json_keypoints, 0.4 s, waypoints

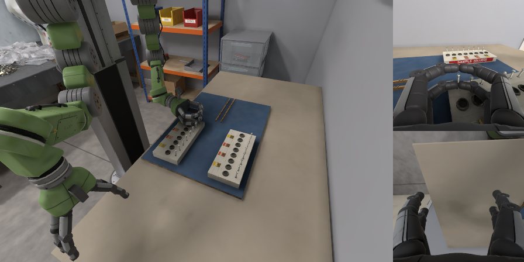R 403 -501 91, 18 0 -98, 0 100 0, 126, tips 18 -74 147, 18 74 147, -18 74 147, -18 -74 147. L 445 -22 67, 96 -24 -10, -24 -97 0, 0, tips 18 7 130, 18 -6 129, -18 -8 130, -18 7 130. Base. Camera 708 -557 516, -35 67 -66, 90 44 -3
{"right": {"points": [382.2, -500.9, 209.4, 403.1, -574.4, 91.5, 403.5, -428.3, 91.0], "thumb": [18.4, -73.9, 146.7], "index": [18.4, 73.7, 146.7], "middle": [-18.4, 73.7, 146.7], "ring": [-18.4, -73.7, 146.7]}, "left": {"points": [328.8, 6.9, 79.3, 442.1, -31.8, 67.0, 447.0, -12.4, 66.9], "thumb": [18.4, 7.2, 129.7], "index": [18.4, -6.4, 129.4], "middle": [-18.4, -7.5, 130.4], "ring": [-18.4, 7.1, 130.3]}, "base": [0.0, 0.0, 0.000]}

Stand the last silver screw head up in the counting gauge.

{"right": {"points": [382.1, -500.9, 209.4, 403.0, -574.4, 91.5, 403.4, -428.3, 91.0]}, "left": {"points": [328.1, 7.4, 76.9, 441.5, -31.3, 64.3, 446.3, -11.9, 64.3], "thumb": [18.4, 5.5, 128.7], "index": [18.4, -4.9, 128.4], "middle": [-18.4, -4.4, 128.4], "ring": [-18.4, 4.1, 128.4]}, "base": [-0.1, 0.1, 0.000]}
